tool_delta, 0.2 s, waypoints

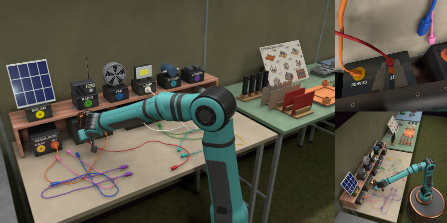R -389 766 1248, -38 69 62, -85 0 -52, 12. Base. Camera 819, 0 45 89, 100 1 0

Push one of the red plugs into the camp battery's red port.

R496500510500500500488 B501500500
